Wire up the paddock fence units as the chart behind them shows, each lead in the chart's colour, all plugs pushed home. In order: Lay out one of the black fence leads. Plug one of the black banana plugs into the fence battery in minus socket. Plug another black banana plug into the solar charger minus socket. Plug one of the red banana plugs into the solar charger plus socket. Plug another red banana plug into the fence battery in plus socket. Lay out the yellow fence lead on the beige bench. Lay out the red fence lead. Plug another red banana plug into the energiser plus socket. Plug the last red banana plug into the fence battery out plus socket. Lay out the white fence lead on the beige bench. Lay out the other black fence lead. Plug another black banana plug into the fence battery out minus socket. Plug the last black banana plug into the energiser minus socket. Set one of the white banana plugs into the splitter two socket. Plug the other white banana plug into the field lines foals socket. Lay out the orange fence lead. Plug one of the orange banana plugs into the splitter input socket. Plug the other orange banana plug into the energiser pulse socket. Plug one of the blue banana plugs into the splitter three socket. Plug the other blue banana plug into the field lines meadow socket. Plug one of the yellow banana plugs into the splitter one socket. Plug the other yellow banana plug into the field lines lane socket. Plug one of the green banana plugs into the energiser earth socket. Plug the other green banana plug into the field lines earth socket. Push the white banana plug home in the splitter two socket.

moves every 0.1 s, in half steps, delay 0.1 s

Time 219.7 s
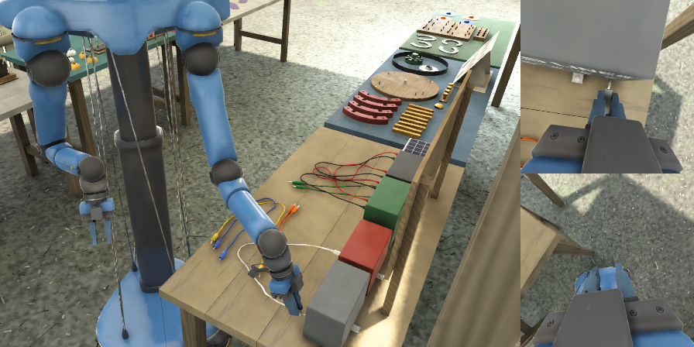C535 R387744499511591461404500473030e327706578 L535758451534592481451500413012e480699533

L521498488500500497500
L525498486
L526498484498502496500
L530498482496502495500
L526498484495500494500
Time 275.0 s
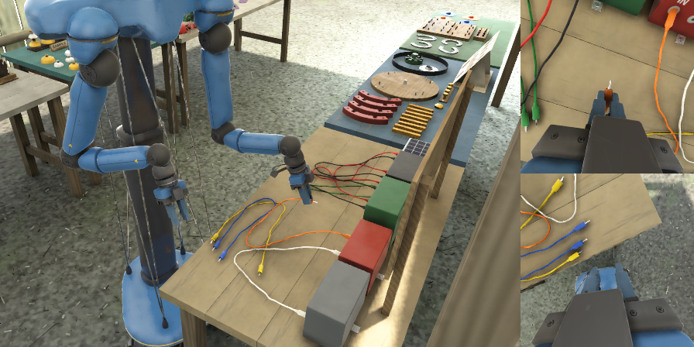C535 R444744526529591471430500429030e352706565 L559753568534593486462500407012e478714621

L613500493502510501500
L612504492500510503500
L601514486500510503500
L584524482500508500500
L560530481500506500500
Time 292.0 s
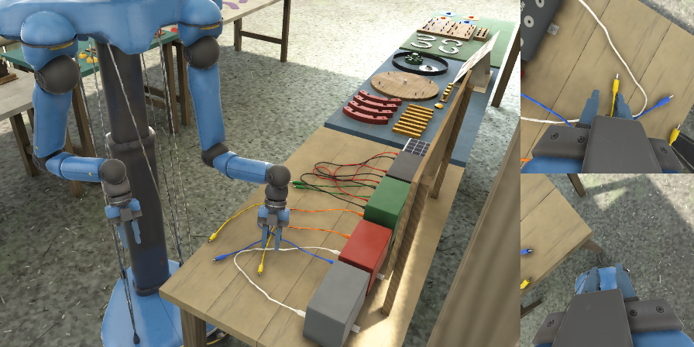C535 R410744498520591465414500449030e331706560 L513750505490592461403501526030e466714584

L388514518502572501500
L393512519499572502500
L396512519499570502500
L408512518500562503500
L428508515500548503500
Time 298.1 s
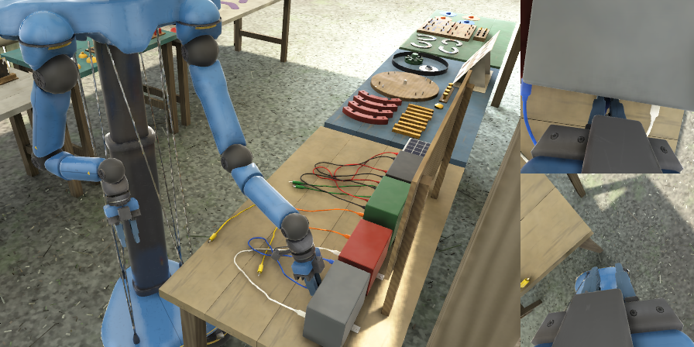C535 R409744499521591465414500449030e331706560 L551758469534592481451500413012e488695546

hold
hold
hold
L496498502502500501518
hold
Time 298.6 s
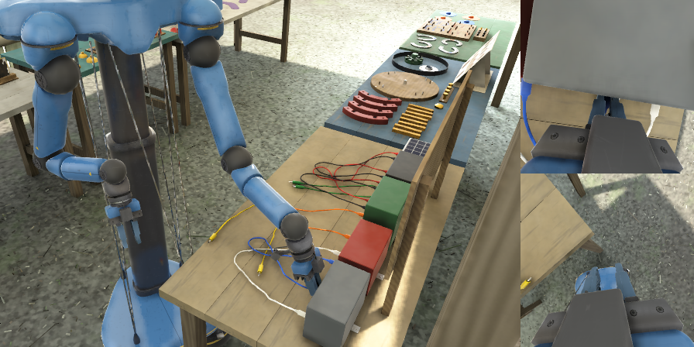C535 R410744498520591465414500449030e331706560 L551758469535592481451500413012e487696547

hold
hold
hold
hold
L498498499500502500500
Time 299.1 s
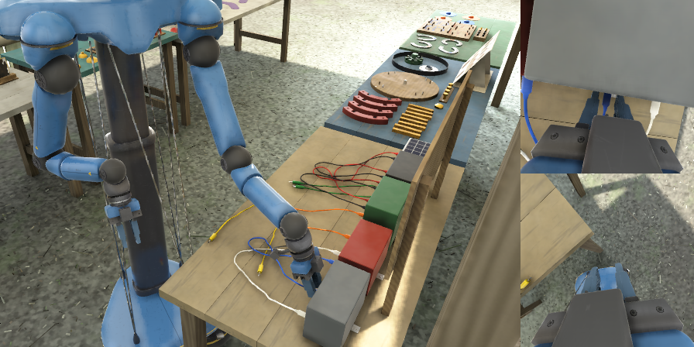C535 R409744498520591465414500449030e331706560 L550758469534592481451501413030e487696547

L494482501500508500500
L487464508500516500500
L465458524498528499500
L443464542498540499500
L425478560500544500500
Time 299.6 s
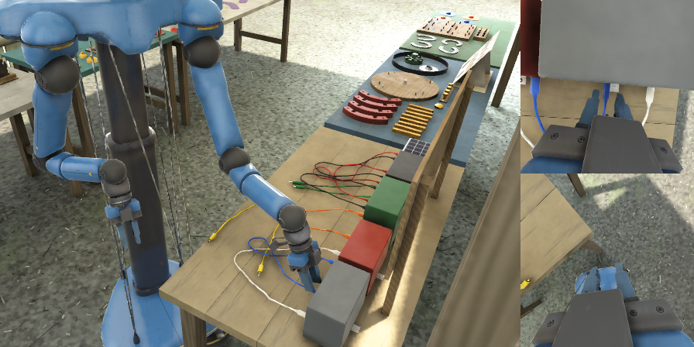C535 R410744498520591465414500449030e331706560 L544751472531592475437500422030e482703556

L417492568500546500500
L412500572500546500500
L412502572500546500500
L409504572500546500500
L409506572500546500500
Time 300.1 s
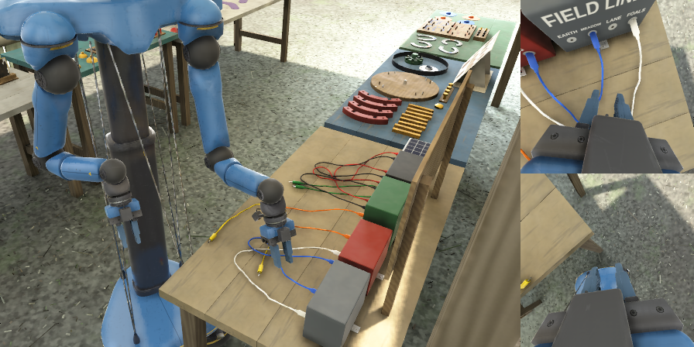C535 R410744498520591465414500449030e331706560 L524749489520592465412501452030e469712575

L410508574502546501500
L410508574500546503500
L409510575499546502500
L409510575500546500500
L410510574500546500500
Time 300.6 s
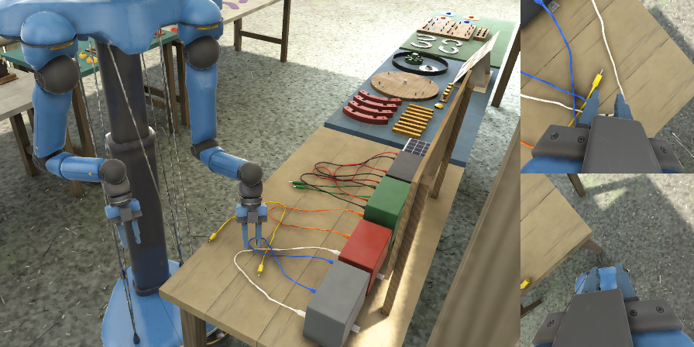C535 R410744498520591465414500449030e331706560 L499751509503591460400501493030e454715598

L410512574499546502500
L410512574500544503500
L414510572502542501500
L429510562500538500500
L446508548500528500500
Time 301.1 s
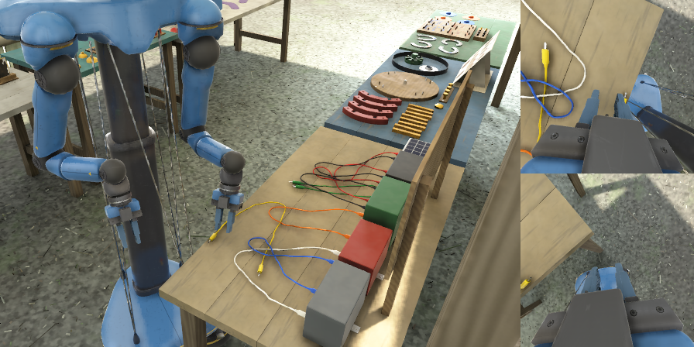C535 R410744498520591465414500449030e331706560 L475753529486592462406501535030e442710619

L470504525500516500500
hold
hold
hold
hold
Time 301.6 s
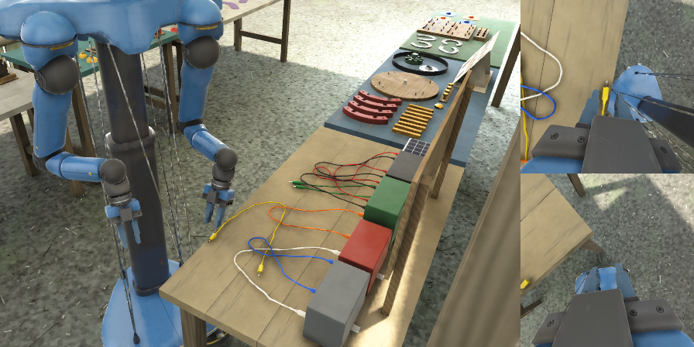C535 R410744498520591465414500449030e331706560 L467755536481591464412501548030e439707626

hold
L500518500502498501494
L500536500500494503500
L500544500
L500542500500496500500
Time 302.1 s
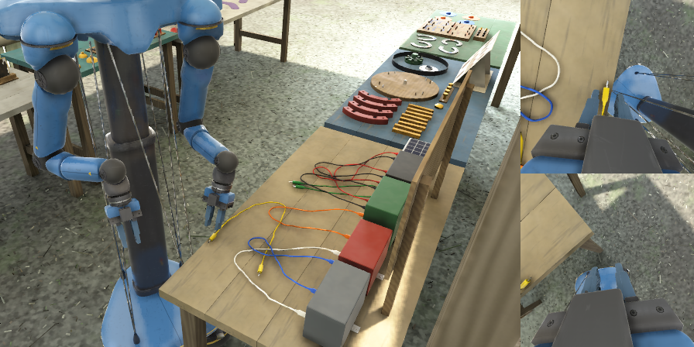C535 R409744498520591465414500449030e331706560 L467759536481591464411500546025e439707626

L500534500
L499526502
L500522500
L500520500500500500476
L500514500
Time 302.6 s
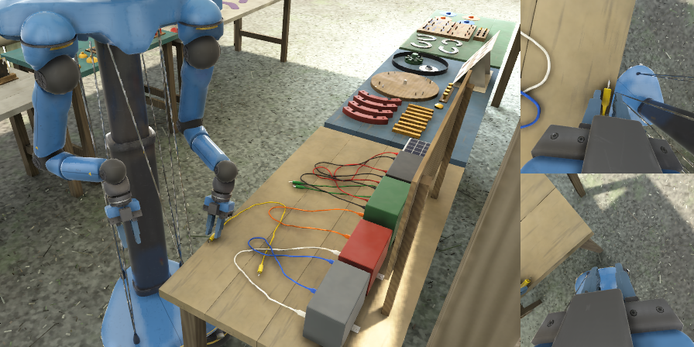C535 R410744498520591465414500449030e331706560 L467768536482591464410500544024e439707626

hold
hold
hold
hold
hold
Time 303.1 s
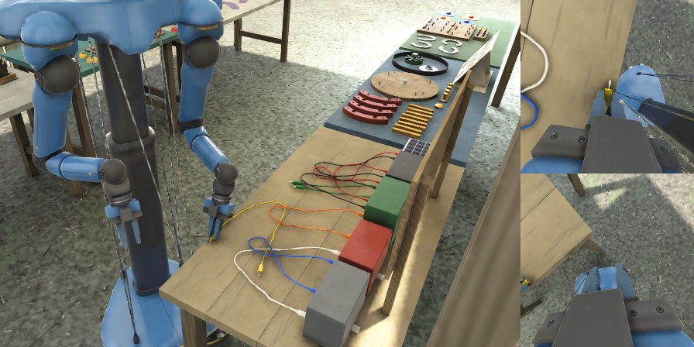C535 R410744498520591465414500449030e331706560 L468769536482591464410500544012e439707626

hold
L500480500500496500500
L503456500500490500500
L514434498500482500500
L532426493500474500500
L565442488503464500500
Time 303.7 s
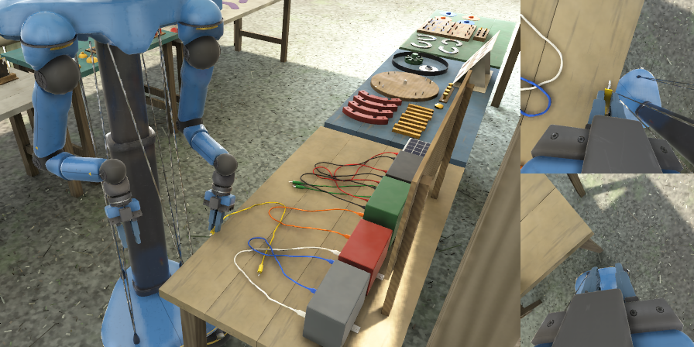C535 R410744498520591465414500449030e331706560 L470758535486591462406500535012e438707627

L593466483503458500500
L610484480503454500500
L617496481503454500500
L619498482503456500500
L619498485501454498500
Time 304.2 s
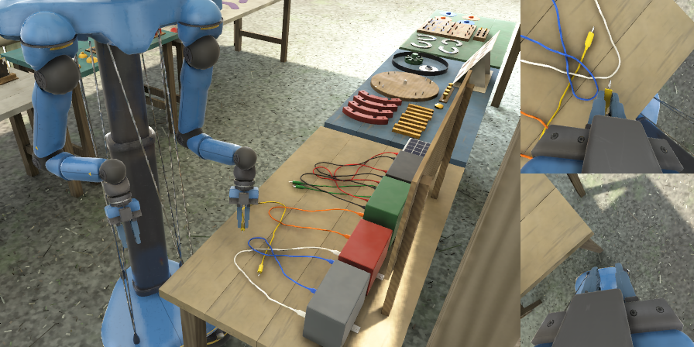C535 R410744498520591465414500449030e331706560 L497752531501592461400499495012e440712612

L618498486501454498500
L620500487501456498500
L619500489501456498500
L617498491501456498500
L618498493501456498500
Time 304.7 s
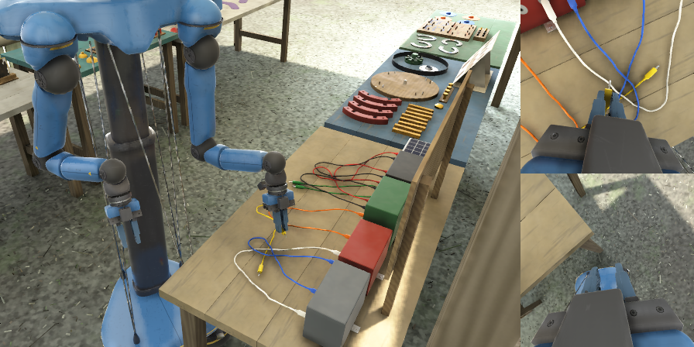C535 R410744498520591465414500449030e331706560 L530752527517593466411499454012e455715595

L618498496500456497500
L618498496500456497500
L614500495500458497500
L600512491498462499500
L582524485498468499500
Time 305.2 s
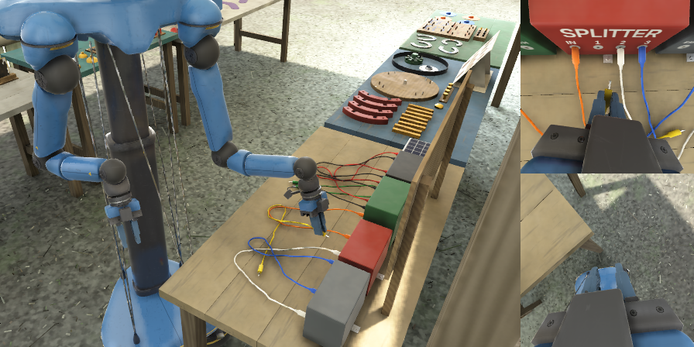C535 R410744498520591465414500449030e331706560 L562752526530592475437500423012e475712583

L559530483501476498500
L538530485501484498500
L516518492500492500500
L502504497
hold
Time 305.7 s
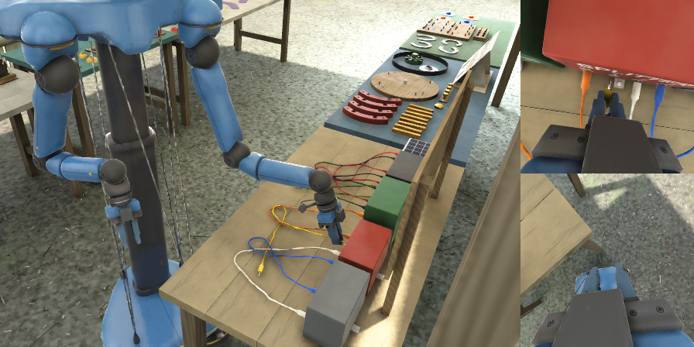C535 R410744498520591465414500449030e331706560 L574758523534592481451500413012e486708576

hold
hold
hold
L498502499
hold
hold
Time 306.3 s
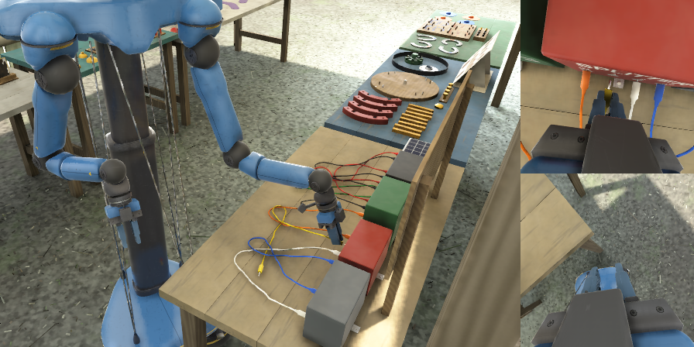C535 R410744498520591465414500449030e331706560 L573758523534592481451500413012e486708576

L500498500
hold
hold
L503500495
L504500491
L505500493
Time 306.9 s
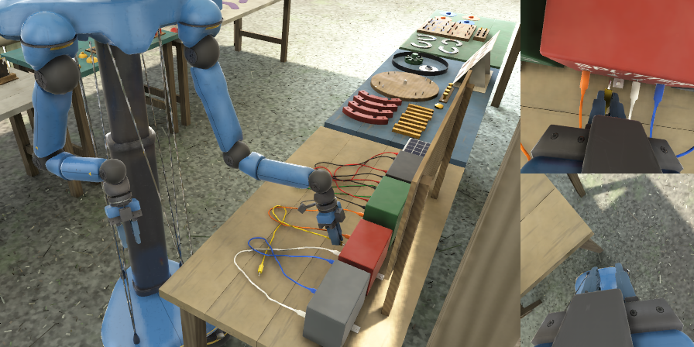C535 R410744498520591465414500449030e331706560 L574758522534592481451500413012e486708576

L506500495
L512500494
L517498490
L521498488500500497500
L526498484
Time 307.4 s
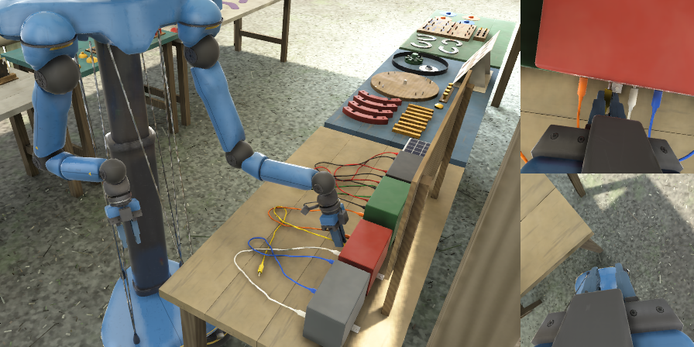C535 R409744498520591465414500449030e331706560 L576758520533592481451500413012e489707574

L530498482496500495500
L533498482
L530498482496500492500
L525498486496500492500
L512498494498500496500
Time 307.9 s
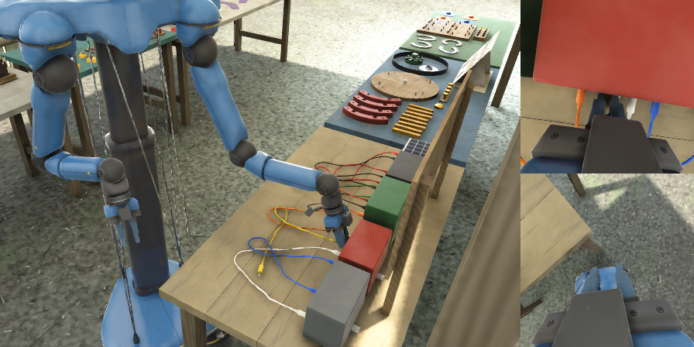C535 R409744499521591465414500449030e331706560 L579758519534592481451500413012e492705572

L500498500498500499500
L497498500
hold
L498498499
hold
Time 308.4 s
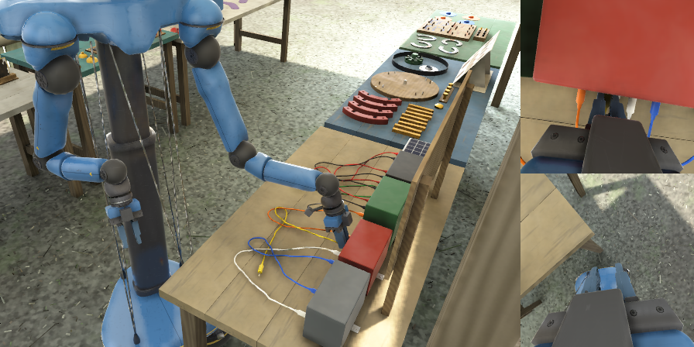C535 R410744498520591465414500449030e331706560 L579758519534592481451500413012e491706573

L498498499500500500518
hold
hold
hold
hold
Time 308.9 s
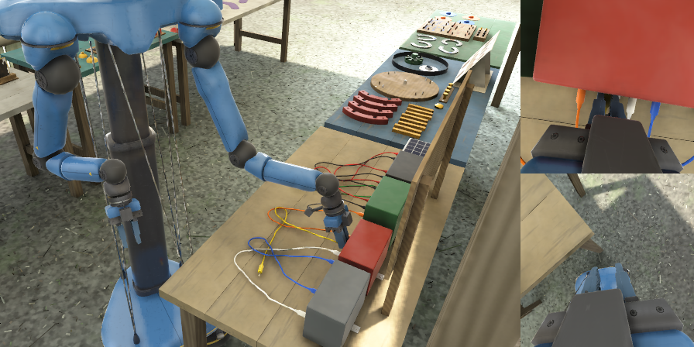C535 R410744498520591465414500449030e331706560 L579758519534592481451500413015e491706573

hold
L502496501
L499480502
L496460502
L483448510
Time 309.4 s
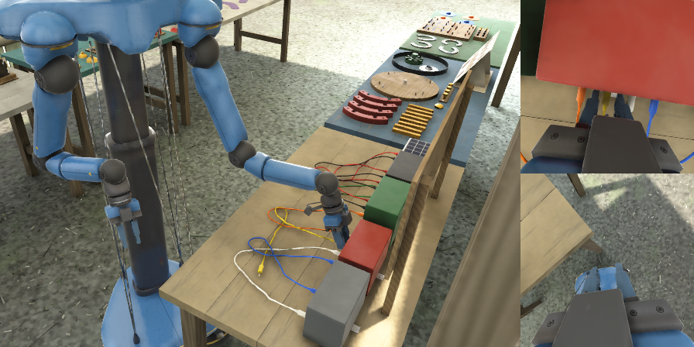C535 R410744498520591465414500449030e331706560 L578756519534592481451500413030e491706573

L470444518
L464452519
L468464517
L483480510
hold
